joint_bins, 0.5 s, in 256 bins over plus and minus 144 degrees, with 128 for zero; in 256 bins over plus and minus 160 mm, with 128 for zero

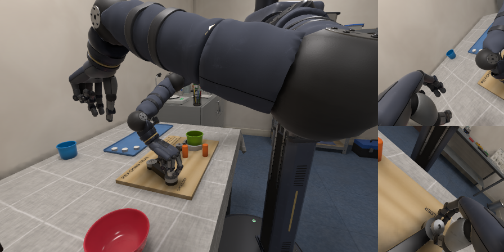R joints 66 1 -100 65 109 -77 -104, 383 76 801, 0 0 -100, -96 29 0, 22, tips 15 29 124, 24 67 125, 6 65 125, -10 41 61, -21 40 55. L joints 52 66 -42 115 80 -63 2, 520 241 1075, 10 -9 -99, -76 64 -14, 35, tips 15 -21 125, 24 -72 126, 6 -72 126, -10 -40 66, -21 -39 60. Torso joints 742. Base. Camera 320 685 1185, -2 -95 -32, -100 2 -2

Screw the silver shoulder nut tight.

129 141 125 148 116 158 175 18 128 128 128 128 128 128 128 128 128 127 129 126 128 129 126 128 128 128 128 128 128 128 94 128 128 128 128 128 128 128 128 128 128 128 128 128 128 128 127 128 128 128
